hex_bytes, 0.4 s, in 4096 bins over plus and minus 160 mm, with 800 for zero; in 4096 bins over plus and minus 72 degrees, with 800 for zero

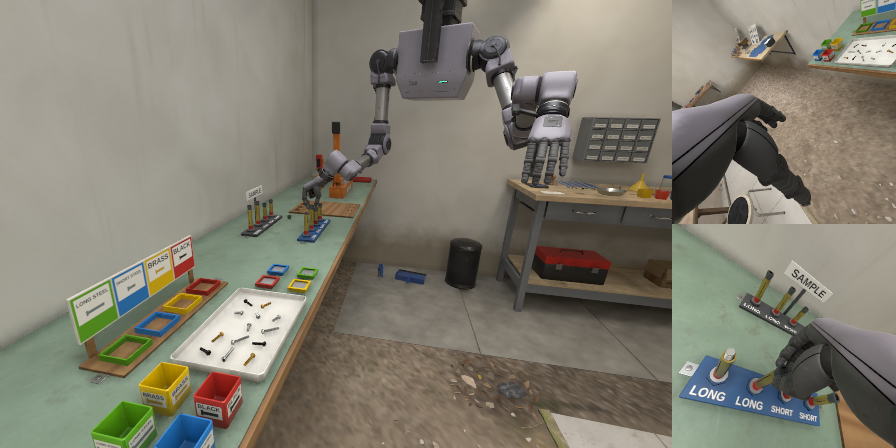R -96 350 1322, 0 100 -1, -91 1 41, 11, tips 15 34 124, 22 61 125, 5 60 125, -12 43 56, -28 40 51. L 459 110 739, 0 100 0, 53 0 85, 96, tips 15 12 123, 26 -105 124, 5 -106 125, -16 -106 122, -40 -102 103. Base. Camera 464, 1 31 95, 100 -2 0

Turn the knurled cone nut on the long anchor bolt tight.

7FD7F77FD7FC80880EFFF8008008007F37F5800800800800800800800800800800800800800800800800000800800800800800800800800800800800800800800800800800800
